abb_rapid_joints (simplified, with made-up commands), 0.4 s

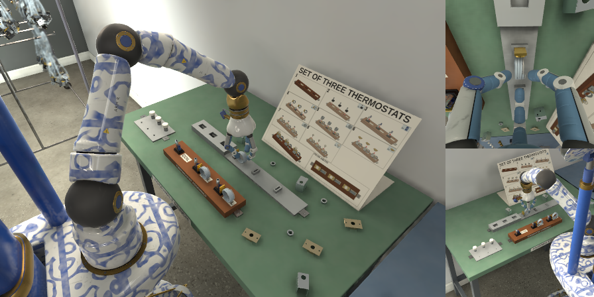R joints -58 41 -51 101 30 51 17, 516 143 907, 8 -12 -99, 94 -33 11, 31, tips 0 -24 147, 21 12 146, -20 11 147. Torso joints 513. Base. Camera 124 -490 1559, 34 68 -65, 89 -46 -2
MoveAbsJ [-58.1,41.3,-50.7,101.0,29.9,51.3,16.8], v10, fine, tool0;
g_MoveTo 31.0;
Set_thumb [0.0,-23.8,146.7];
Set_index [20.7,11.7,146.5];
Set_middle [-19.9,11.3,146.6];
Set_torso [513.1];
Set_base [0.0,0.0,0.0];

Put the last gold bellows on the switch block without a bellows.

MoveAbsJ [-56.9,42.7,-49.1,102.2,32.0,48.6,15.1], v60, fine, tool0;
g_MoveTo 28.6;
Set_thumb [0.0,-22.3,146.8];
Set_index [19.8,10.8,146.5];
Set_middle [-19.5,11.7,147.0];
Set_base [0.0,-0.1,0.0];
